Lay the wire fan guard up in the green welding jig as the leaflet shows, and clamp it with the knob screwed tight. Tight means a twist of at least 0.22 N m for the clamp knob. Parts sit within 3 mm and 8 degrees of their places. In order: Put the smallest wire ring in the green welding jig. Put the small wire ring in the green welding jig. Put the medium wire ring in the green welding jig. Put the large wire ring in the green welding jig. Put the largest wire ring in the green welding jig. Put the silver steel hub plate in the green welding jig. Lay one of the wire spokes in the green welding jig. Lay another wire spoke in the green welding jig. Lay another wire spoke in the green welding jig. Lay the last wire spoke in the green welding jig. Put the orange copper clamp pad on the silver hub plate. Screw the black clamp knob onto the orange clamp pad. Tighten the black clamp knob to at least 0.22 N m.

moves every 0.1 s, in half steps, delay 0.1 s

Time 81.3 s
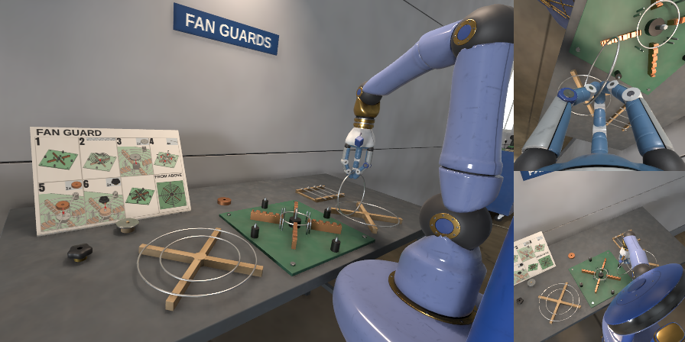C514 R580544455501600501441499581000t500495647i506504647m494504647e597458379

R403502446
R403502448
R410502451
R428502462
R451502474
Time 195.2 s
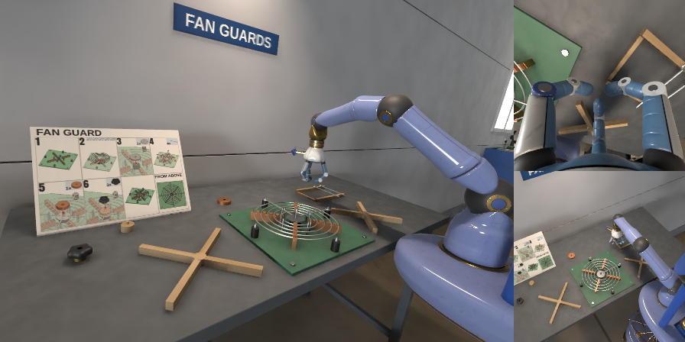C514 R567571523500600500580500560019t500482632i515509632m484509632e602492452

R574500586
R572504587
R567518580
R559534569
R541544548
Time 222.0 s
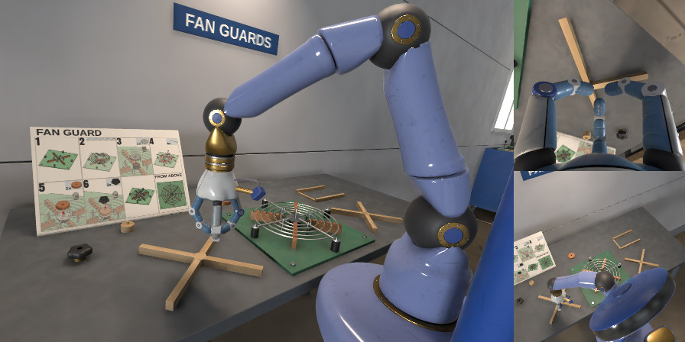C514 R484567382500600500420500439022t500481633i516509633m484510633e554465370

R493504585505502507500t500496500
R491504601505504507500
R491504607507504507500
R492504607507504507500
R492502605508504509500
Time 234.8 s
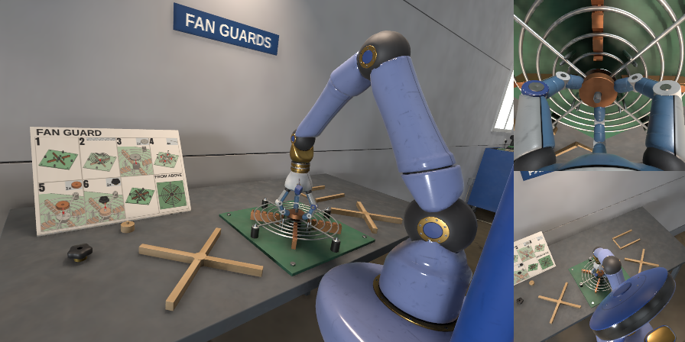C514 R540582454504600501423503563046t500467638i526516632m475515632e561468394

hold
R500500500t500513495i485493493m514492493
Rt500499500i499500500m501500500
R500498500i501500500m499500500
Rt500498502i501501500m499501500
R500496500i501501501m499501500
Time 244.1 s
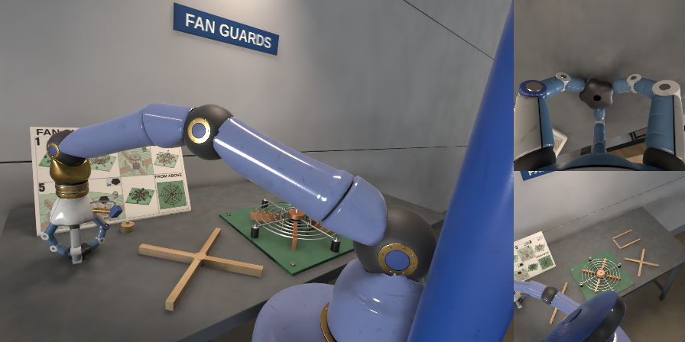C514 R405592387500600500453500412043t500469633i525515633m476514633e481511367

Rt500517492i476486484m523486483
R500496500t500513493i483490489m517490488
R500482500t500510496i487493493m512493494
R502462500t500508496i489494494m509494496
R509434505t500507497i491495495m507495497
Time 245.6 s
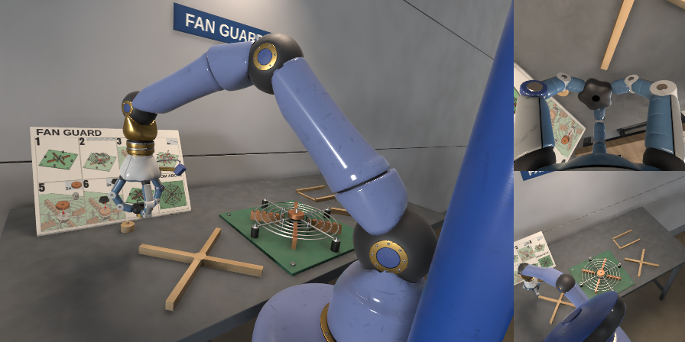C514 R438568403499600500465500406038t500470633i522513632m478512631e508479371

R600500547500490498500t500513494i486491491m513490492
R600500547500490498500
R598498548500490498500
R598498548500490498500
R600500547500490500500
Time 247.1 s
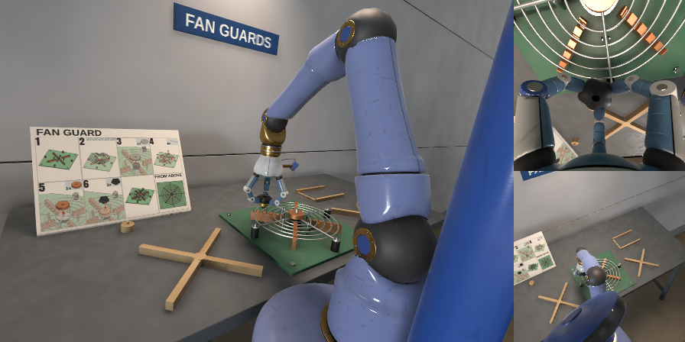C514 R515569441499600501493500400038t500470633i522513632m478512631e544466376

R593500544500490500500
R589502541500490500500
R564508531
R544514521
R520510511
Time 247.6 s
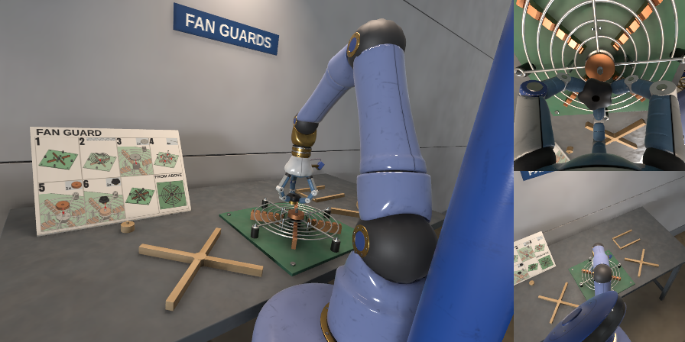C514 R538570452499600501501501400038t500470633i522513632m478512631e551468381

R507504505i487490492m512489493
hold
hold
R500498498500498500500
hold
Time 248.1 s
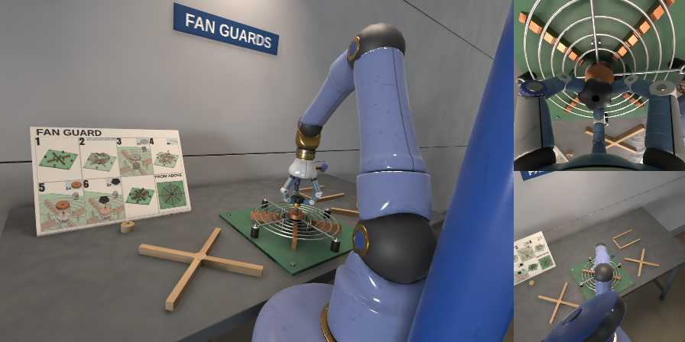C514 R541571453499600501501501400038t500470633i522513632m477512632e552469382

hold
Rt500512493i488490492m512490493
hold
hold
R498500500
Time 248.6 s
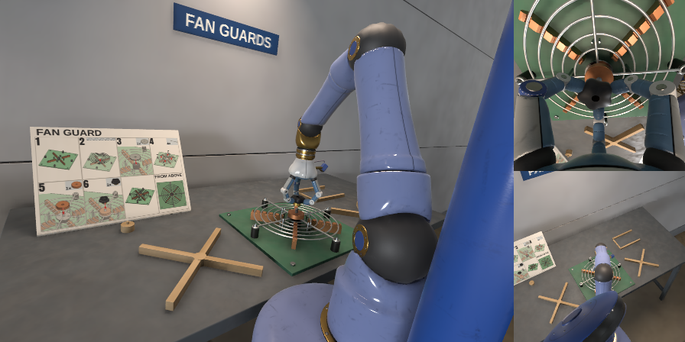C514 R541571453499600501502501400038t500469632i522513632m477512632e552469382

Rt500513494i489491493m511490493
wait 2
R500502498
R499506494
R499508494502500498500
R499506494
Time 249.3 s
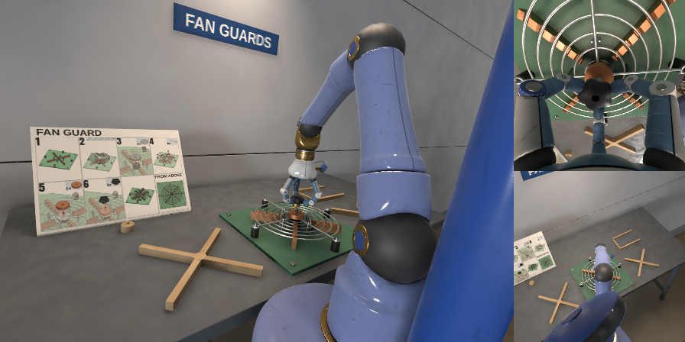C514 R541572453499600501502501400038t500470632i522513632m477512632e552469382

hold
hold
hold
R500500500
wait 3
R502500500i490491493
hold
R504502501
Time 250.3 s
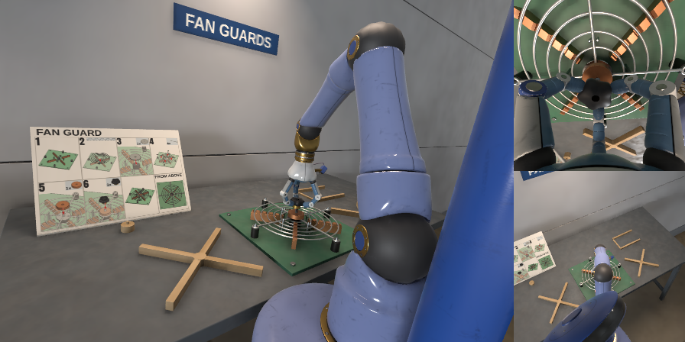C514 R541573452500600502502502400038t500470632i522513632m477512632e552469382

R504504501
R502504500
R500504500e511502504
R500506500
R500508500
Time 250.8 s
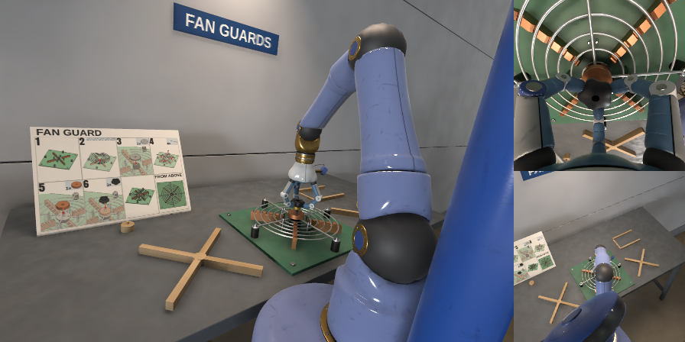C514 R541574452501600502502502400038t500470632i522512632m478512632e552469383

R500508500
R500508500
R500508500e509502505
hold
R500500500t500514493i490490494
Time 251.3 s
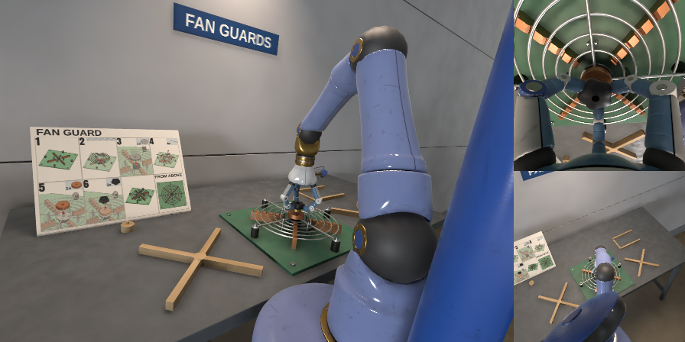C514 R542576452501600502502502400038t500470632i522512632m477512632e554470384

hold
hold
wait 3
R498500498500526502500e487500498
R496500499500554500500
R496500499500582500500
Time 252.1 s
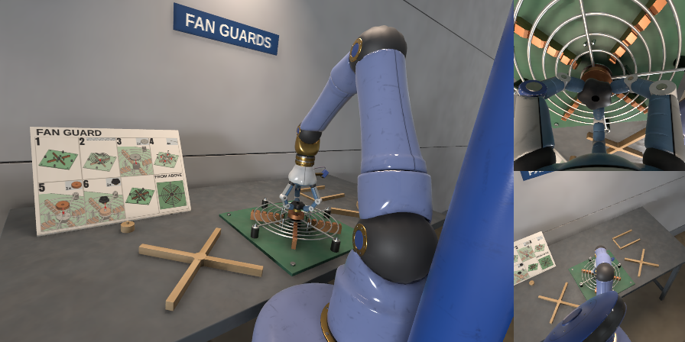C514 R541576452500600502490502401038t500469632i523512632m478512632e553470384

R495500497500600500500
R495500497502610500500t500513493i491492494m510489493
R496500499500612498500
R496500499500612498500
R496500499500614500500
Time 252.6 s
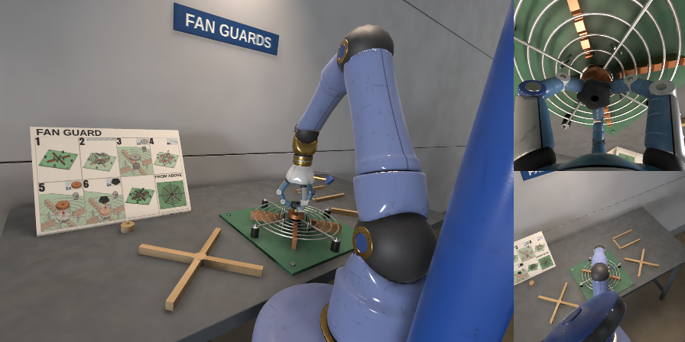C514 R540576452502600500415502448038t500469632i522512632m477511632e547470383

R496500499502614500500
R496500499500612498500
R496500499500612498500i493492495
R498500498500612498500
R498500498500612498500
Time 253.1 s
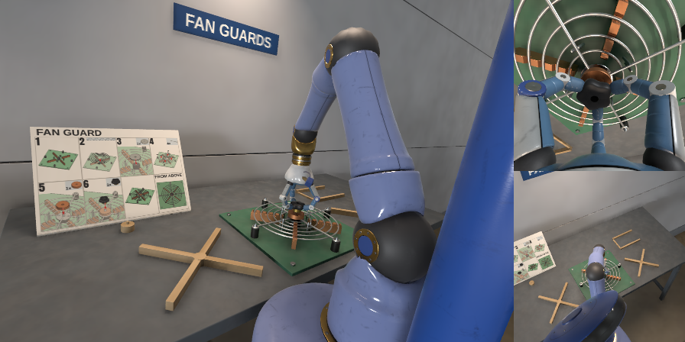C514 R540576453501600499411501546038t500469632i521512631m476510632e542471384

R498500498500612498500
R498500498500612498500e469506499
R497500496500612498500
R497500496500612498500
R497500496500614498500i494490496m513490493
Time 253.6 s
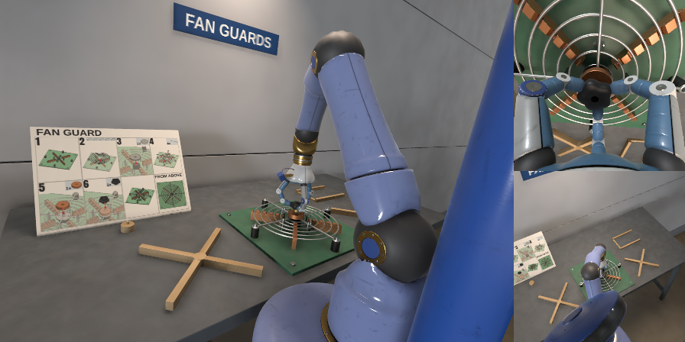C514 R540576454500600498491502600038t500470632i521513631m476511632e535473385

R497500496500614498500
R497500496500612498500t500514492i493489495m514489492
R497500496500612498500
R497500496500614498500e463514496
R497500496498612498500
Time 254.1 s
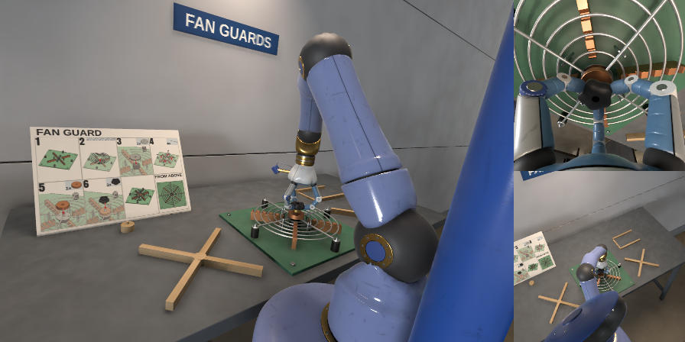C514 R542576454498600500580501560038t500470632i522513632m477512632e529475384

R495500497498612500500
R495498497500614500500t500511494i494491497m510489494
R497498496500612498500t500507496i497493498m507491496
R495500497500612498500t500505498i498495499m505493497
R495500497500612500500t500510495i492492496m509490494
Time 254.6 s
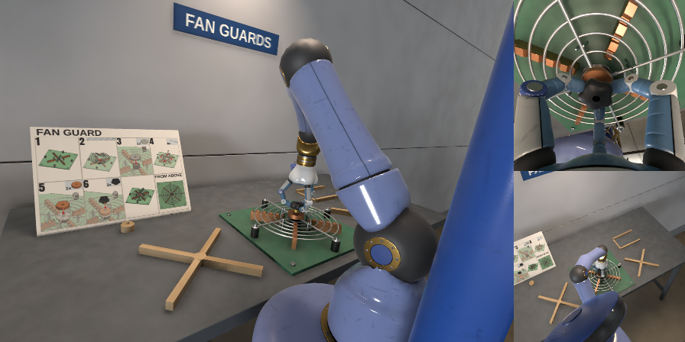C514 R542576453499600501593502463038t500470632i523512632m478513632e521478383

R495500497500612500500t500513493i488490493m513488491e457526497
R495500497500610500500i487490492m513487490
R495500497500612498500
R495500497500610498500t500510495i490493495m510491494
R497500496500592500500t500504499i497498499m503497499
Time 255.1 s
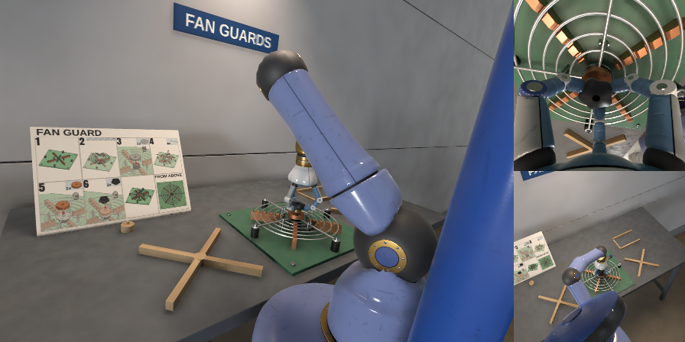C514 R541576452500600502518502402038t500470632i523512632m479513632e510484382

R498500498500570500500t500500501i500501500m500501500
R500500498500538500500t500500501i501501500m499501500
R500500498500514500500t500499502i502501500m498501500
Rt500498504i502501500m498501500
Rt500494507i506504504m493503502
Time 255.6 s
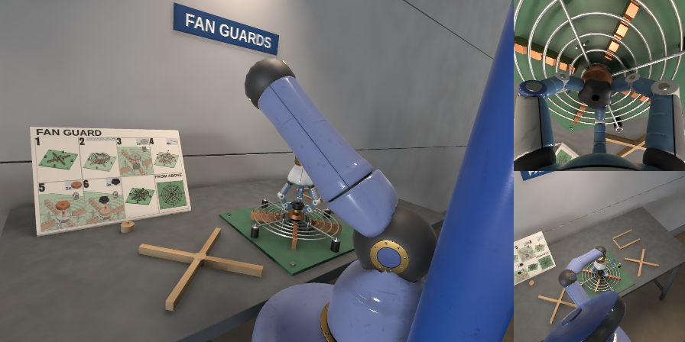C514 R541576452500600502475502403043t500467635i525513633m477514633e505488382

Rt500492507i507505506m491504506
Rt500495504
Rt500498501
R502500502t500501498
Rt500503497i500501500
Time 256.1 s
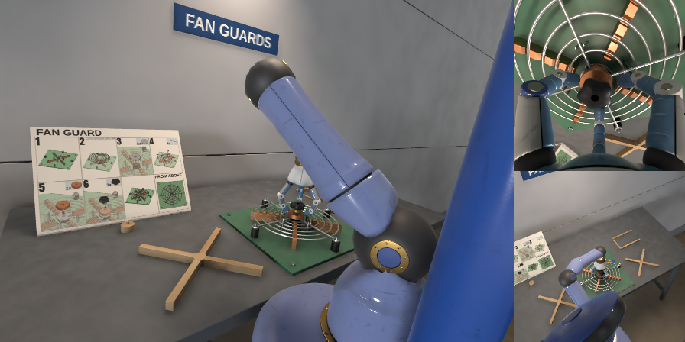C514 R541576452500600502476502403059t500461642i532518638m468518639e505488382

Rt500503497
Rt500501498
hold
hold
R498498500498500500500
R498498502498486500500
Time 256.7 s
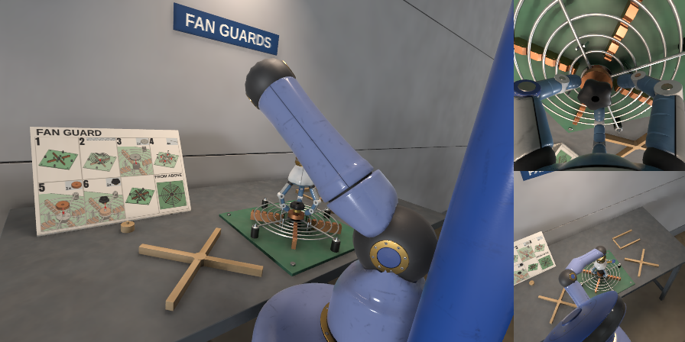C514 R541576452500600502476502403058t500463638i532518638m468519639e505488382

R499500504498462500500
R499498504500432500500e519486503
R498498502500408502500
R498498502498392502500
R498498502498386500500
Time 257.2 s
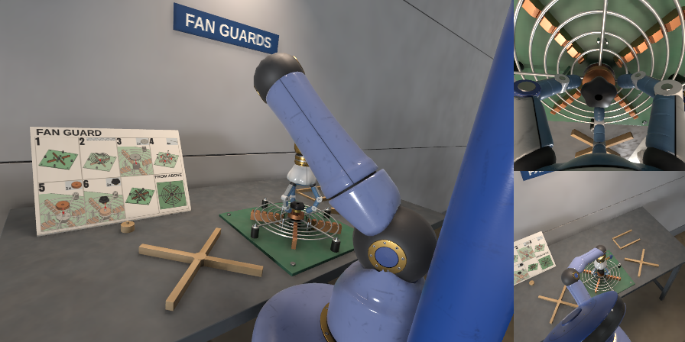C514 R541576453499600501530501405058t500463638i532518638m468518639e509485382

R498500502500388500500
R498500500500386502500
R500498500498388502500e531482501
R500498500498388500500
R500500500500388500500
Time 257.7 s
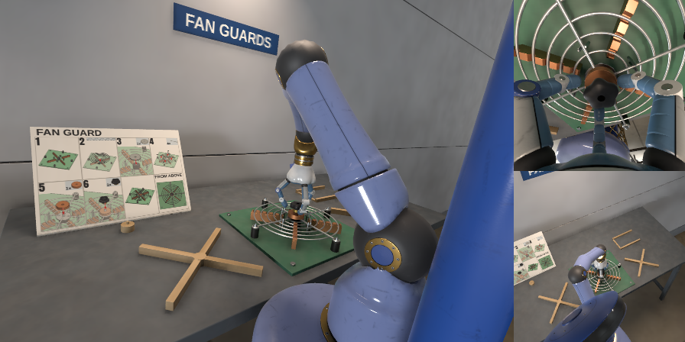C514 R540576453500600499597500477058t500463638i532519638m468518639e519479383

R502500500500388502500
R502500500500388502500
R500498500500388502500
R500498500500386502500
R500500500498386500500
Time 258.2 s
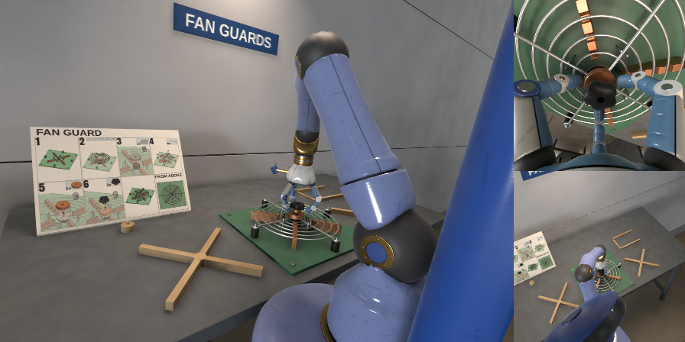C514 R540576453500600500570500571058t500463638i532519638m468518639e528475383

R500500500498388500500
R500500500500388502500
R500498500500388502500
R500500498498388500500e520494500
R500500500498386500500
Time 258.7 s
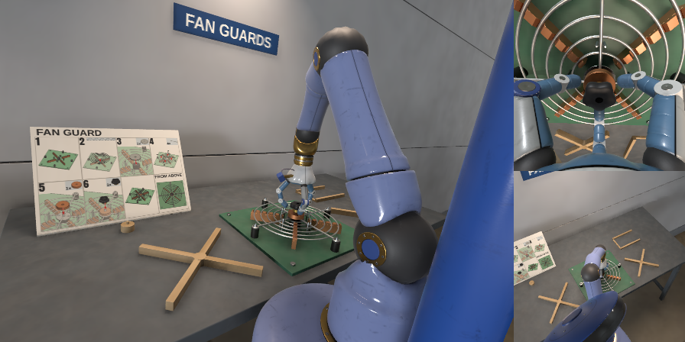C514 R540576453501600500476500597058t500463638i532519638m468518639e536472383

R500500500500388502500
R500498500500388502500
R500500500500388502500
R500500500498388500500
R500500500498388500500
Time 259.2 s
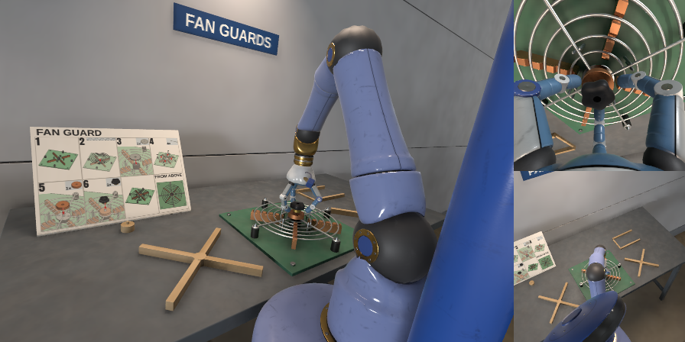C514 R540576453500600501408500539058t500463638i532519638m468518639e542471383

R500498500500386502500
R500500500500386502500
R500500498500388502500
R500500500500388500500e514500502
R500500500500386500500
